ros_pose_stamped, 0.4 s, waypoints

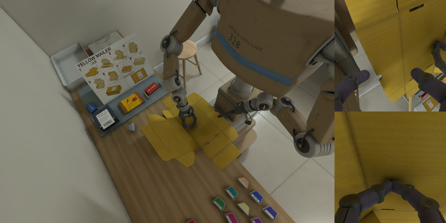R 355 -13 18, 1 46 -89, -100 0 -1, 0, tips 0 -4 144, 0 6 145. L 175 58 56, 42 -46 -78, 84 -11 53, 60, tips 0 38 146, 0 -38 147. Base. Camera 615 285 950, -19 -44 -88, -81 57 -11
right_pose: {position: {x: 0.3551, y: -0.0127, z: 0.0177}, orientation: {x: -0.686, y: 0.687, z: 0.166, w: 0.171}}
right_gripper: {position: 0.0000}
right_thumb: {thumb_x: 0.0000, thumb_y: -0.0038, thumb_z: 0.1442}
right_index: {index_x: 0.0000, index_y: 0.0057, index_z: 0.1454}
left_pose: {position: {x: 0.1747, y: 0.0576, z: 0.0561}, orientation: {x: 0.746, y: 0.578, z: 0.029, w: 0.330}}
left_gripper: {position: 0.0598}
left_thumb: {thumb_x: 0.0000, thumb_y: 0.0383, thumb_z: 0.1459}
left_index: {index_x: 0.0000, index_y: -0.0380, index_z: 0.1466}
base: {forward: 0.0000, left: 0.0000, turn_left: 0.000}

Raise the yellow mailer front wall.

right_pose: {position: {x: 0.3537, y: -0.0155, z: 0.0107}, orientation: {x: -0.686, y: 0.689, z: 0.163, w: 0.167}}
right_gripper: {position: 0.0003}
right_thumb: {thumb_x: 0.0000, thumb_y: 0.0199, thumb_z: 0.1291}
right_index: {index_x: 0.0000, index_y: -0.0318, index_z: 0.1190}
left_pose: {position: {x: 0.1764, y: 0.0574, z: 0.0489}, orientation: {x: 0.744, y: 0.578, z: 0.031, w: 0.333}}
left_gripper: {position: 0.0592}
left_thumb: {thumb_x: 0.0000, thumb_y: 0.0381, thumb_z: 0.1458}
left_index: {index_x: 0.0000, index_y: -0.0386, index_z: 0.1463}
base: {forward: -0.0001, left: 0.0000, turn_left: 0.001}
